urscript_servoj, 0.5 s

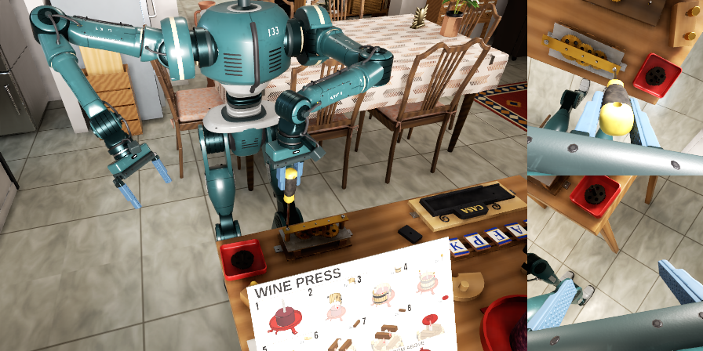R joints 6 110 -42 127 -73 22 -33, 339 -351 177, 36 37 -86, 71 -71 -1, 110. L joints 91 9 -92 77 92 -89 -103, 490 -10 246, -1 0 -100, 17 -99 0, 33. Torso joints 440. Base. Camera 1154 -261 816, -76 21 -61, 28 96 -1
servoj([0.1058, 1.9137, -0.7278, 2.2134, -1.2677, 0.3855, -0.5756]) # right
rq_move(0) # right
servoj([1.5907, 0.1636, -1.6044, 1.3416, 1.6086, -1.5457, -1.7939]) # left
rq_move(179) # left
set_torso([0.440])
set_base([0.000, 0.000, 0.0000])

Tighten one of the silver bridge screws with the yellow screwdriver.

servoj([0.0922, 1.9036, -0.7265, 2.2086, -1.2839, 0.3787, -0.5692]) # right
servoj([1.5898, 0.1644, -1.6162, 1.3524, 1.5961, -1.5288, -0.6590]) # left
rq_move(255) # left
set_torso([0.445])
set_base([0.000, 0.000, 0.0001])
